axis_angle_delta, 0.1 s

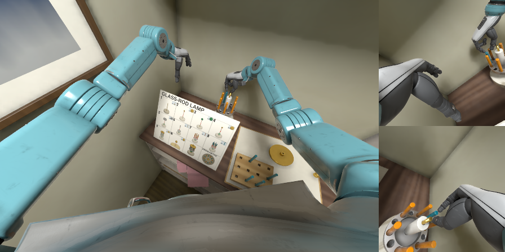R 638 -310 230, 2 2 -100, 92 38 3, 6, tips 15 32 124, 15 62 126, 7 44 71. L 656 -57 355, 10 -11 -99, -80 58 -15, 96, tips 15 12 123, 21 -106 124, 4 -106 125. Base. Camera 100 -9 701, 57 -8 -82, -14 -99 0

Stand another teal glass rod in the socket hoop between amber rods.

right position: -3.4 -1.9 1.2; rotation: 0.70 0.69 0.20 0.2; gripper: 0.8; thumb: -0.1 -0.1 0.0; index: 0.0 0.1 -0.1; middle: -0.1 0.1 0.1
left position: 0.0 0.0 0.0
base: 0.0 0.0 0.0
